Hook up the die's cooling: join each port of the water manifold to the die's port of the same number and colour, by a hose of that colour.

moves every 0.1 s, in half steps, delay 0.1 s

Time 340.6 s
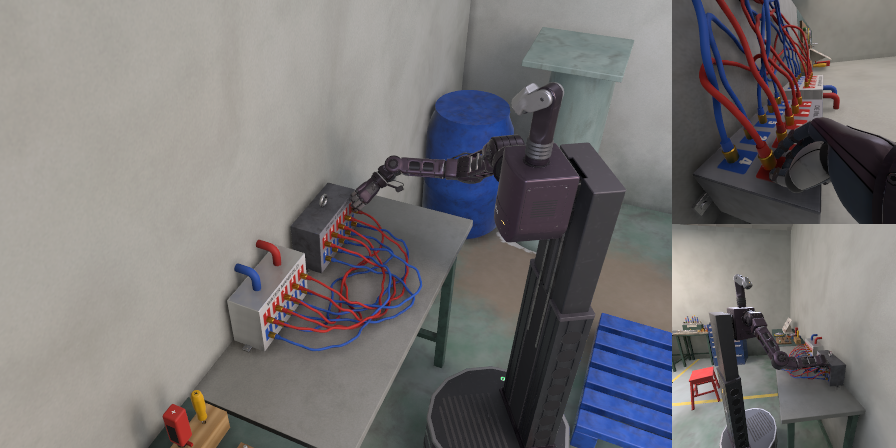C539 R505849708438574526458497409012t512525605i521555605m504544599r492535553l482534547e601806698

Rt500495500i499504500m501522507l500500501
Rt500497499i499500500m501521506r500499502l501499502
Rm501520506r500499501
Rt500501499m501520506l500500501
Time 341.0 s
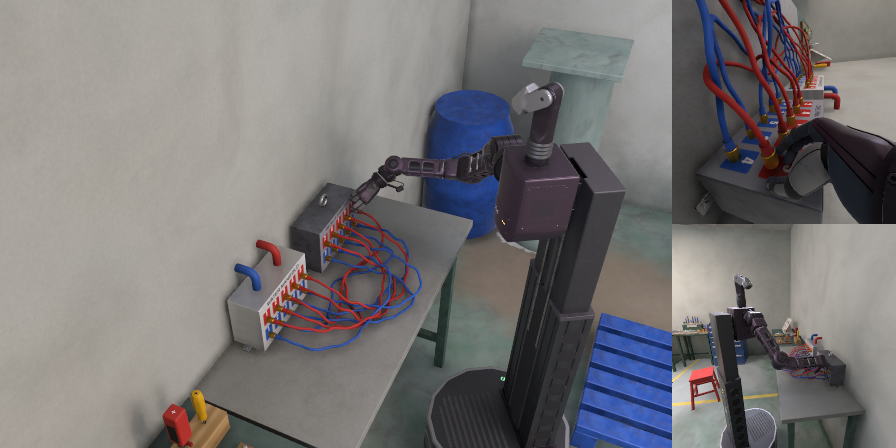C539 R505849709438574526458497409026t512519605i520560605m506554602r492534555l482533549e601806698

Rm501520506l500500501
Rt500501500m500521507
Rm500520506
hold
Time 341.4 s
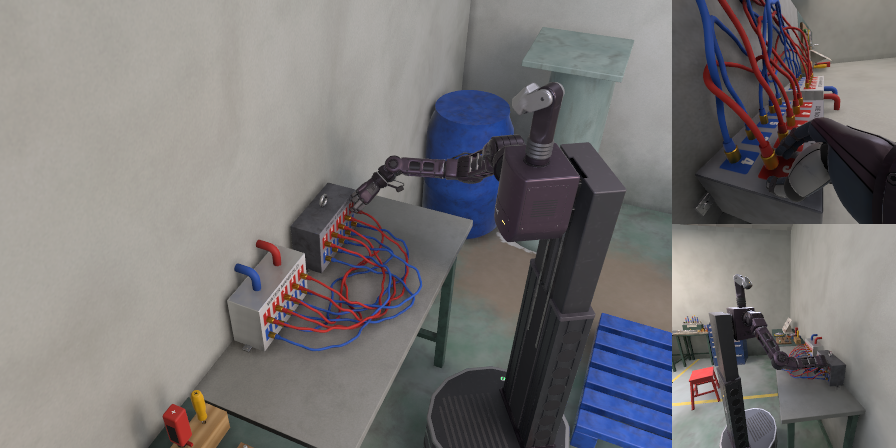C539 R505849708438574526459497409029t512519604i520559605m508563606r492534556l482533550e601806698

Rm498511503
Rm496508503
Rm495506502
Rm495505502
Rm496503502
Rm495502502
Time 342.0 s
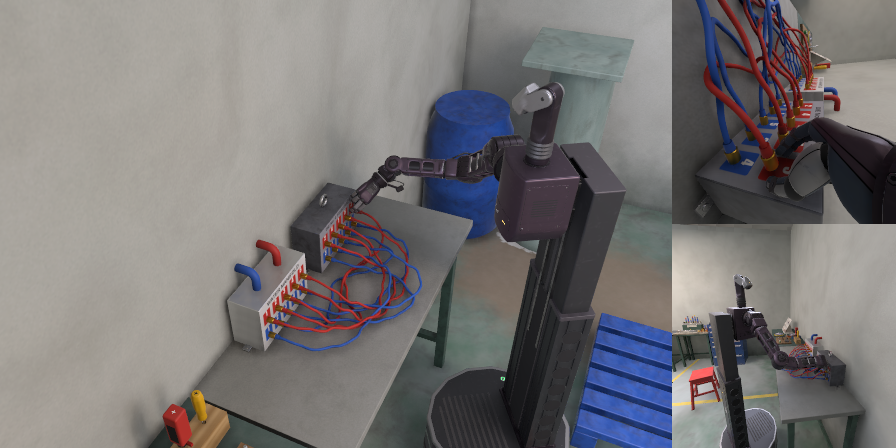C539 R505849708438575525459497409030t512519604i520559605m508566607r492534556l482533550e601806698

Rm495501501
Rm495500501
R487502505m495499501
R492506503501504499500m495498501
R499510501503502497500m495497500
R504512501504500496500m496496500
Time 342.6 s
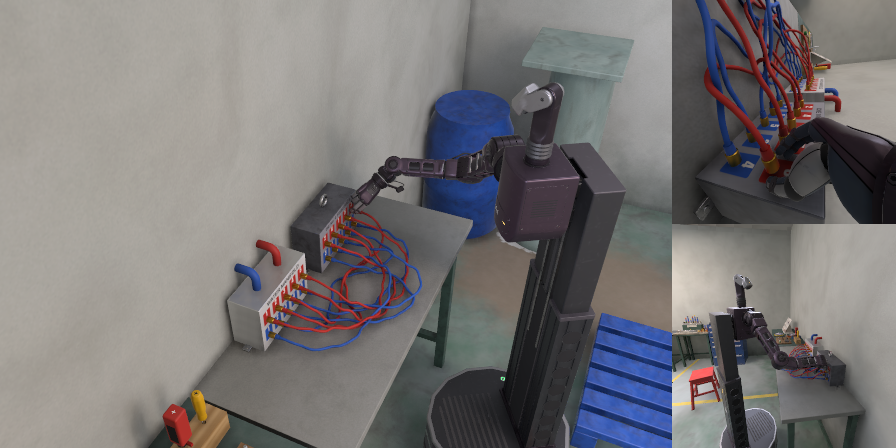C539 R506850707439575525460497409029t512519604i520559605m505564607r492534556l482533550e601806698

R508516500504500496500m498495500
R514514497504500496500
R517512494501498496500m501497499
R514506494m502499498
